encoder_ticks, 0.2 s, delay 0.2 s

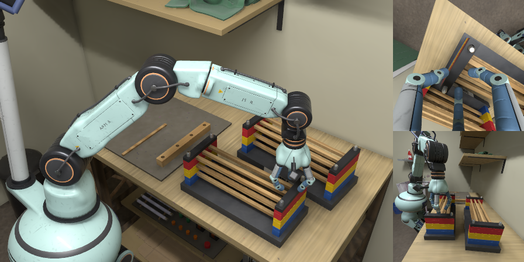R joints 55 37 67 9 69 -149, 352 -498 185, 3 -3 -100, -3 100 -3, 43, tips 0 -30 147, 25 15 147, -25 15 146. Torso joints 220. Base. Camera -426 -884 1033, 57 55 -61, 67 -74 -4
2672,2465,2805,2151,2830,349,43,0,-30,147,25,15,147,-25,15,146,220,0,0,2048

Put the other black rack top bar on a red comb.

2678,2455,2774,2150,2872,350,43,0,-30,147,26,15,146,-25,14,146,220,0,0,2048
